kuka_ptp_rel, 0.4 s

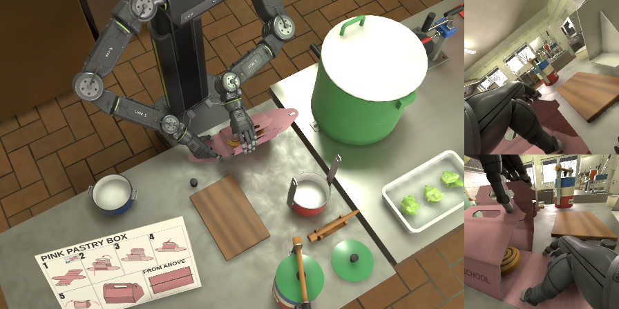R joints 37 69 -80 107 -13 -13 137, 470 -221 10, 15 69 -71, 98 -21 1, 49, tips 16 -2 104, 12 81 104, 5 37 62, -8 34 55, -18 33 50. L joints 58 -3 -80 82 0 -70 77, 557 -177 130, 38 -18 -91, -90 18 -40, 81, tips 13 8 103, 18 -89 104, 4 -90 105, -10 -90 102, -24 -88 86. Torso joints 795. Base. Camera 1170 -662 1628, -36 26 -90, 61 79 -1

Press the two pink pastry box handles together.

R: PTP_REL {A1 0.10, A2 0.07, A3 -0.09, A4 0.15, A5 0.08, A6 -0.10, A7 -0.05}
R: GRIP(45.6)
R: SET_little({little_x -1.0, little_y -0.2, little_z -0.3})
L: PTP_REL {A1 4.15, A2 -0.44, A3 -2.25, A4 -2.73, A5 8.73, A6 0.31, A7 0.24}
